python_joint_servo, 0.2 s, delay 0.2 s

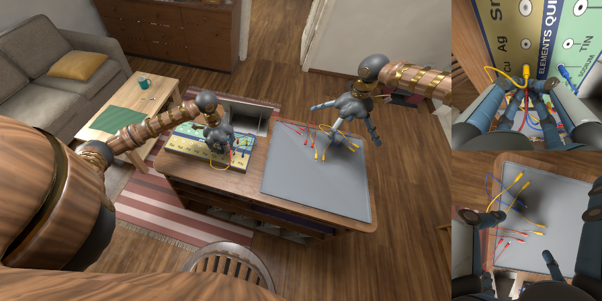R joints 39 93 -107 84 88 -78 -104, 781 -288 172, 2 -14 -99, -85 51 -9, 119, tips 0 -70 179, 146 0 158, 0 69 179, -146 0 158. L joints 63 52 -94 114 63 -91 -85, 579 185 61, 0 -24 -97, 70 69 -17, 5, tips 0 11 178, 13 -1 178, 1 -13 178, -12 1 178. Torso joints 377. Base. Camera 105 23 809, 52 17 -83, 31 -95 0
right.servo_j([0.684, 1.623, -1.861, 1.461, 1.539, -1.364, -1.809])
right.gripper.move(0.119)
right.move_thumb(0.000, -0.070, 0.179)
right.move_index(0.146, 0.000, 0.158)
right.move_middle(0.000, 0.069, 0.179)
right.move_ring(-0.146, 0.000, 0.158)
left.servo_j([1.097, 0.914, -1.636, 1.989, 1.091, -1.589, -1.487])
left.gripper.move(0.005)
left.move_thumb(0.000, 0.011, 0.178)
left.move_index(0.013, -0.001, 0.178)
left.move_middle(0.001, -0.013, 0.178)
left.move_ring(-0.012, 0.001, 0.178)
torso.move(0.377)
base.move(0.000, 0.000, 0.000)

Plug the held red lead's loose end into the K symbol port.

right.servo_j([0.669, 1.616, -1.892, 1.418, 1.470, -1.346, -1.909])
left.servo_j([1.098, 0.912, -1.637, 1.988, 1.090, -1.586, -1.488])
left.gripper.move(0.000)
left.move_thumb(0.000, -0.014, 0.160)
left.move_index(-0.024, 0.000, 0.149)
left.move_middle(0.000, 0.024, 0.149)
left.move_ring(0.024, 0.000, 0.150)
